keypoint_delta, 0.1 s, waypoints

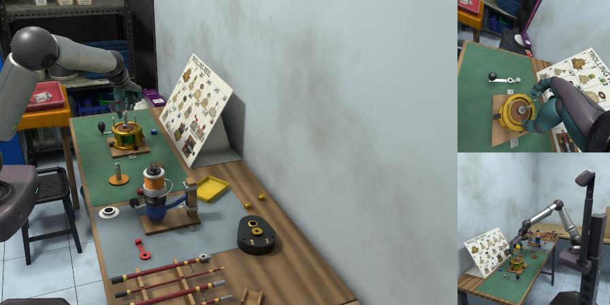R -343 649 1473, -4 100 1, 23 0 97, 61, tips 15 9 124, 24 85 125, 6 85 126, -10 40 65, -21 39 60. Base. Camera 794, 1 48 88, 100 -3 0

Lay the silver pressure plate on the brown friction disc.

R504445423517500512487501481t500507500i500489500m500489500r500500499l500500500 B500500500
